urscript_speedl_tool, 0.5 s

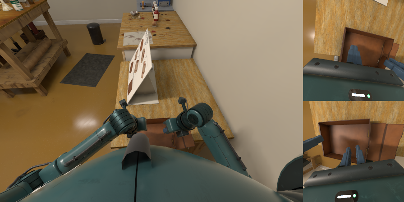R 73 519 262, -36 91 21, 90 28 33, 16. L -65 524 275, 10 92 38, 99 -13 6, 0. Base. Head -5 50. Camera 605, 0 77 64, 100 0 0

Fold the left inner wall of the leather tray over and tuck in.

speedl(in_tool([-0.120, 0.182, -0.051, -0.17, 0.39, 0.32]), a=5) # right
rq_move(160) # right
speedl(in_tool([-0.013, 0.032, 0.080, -0.44, -0.43, -0.14]), a=5) # left
rq_move(255) # left
set_base([0.000, 0.000, 0.000])
set_head([0.00, 0.00])
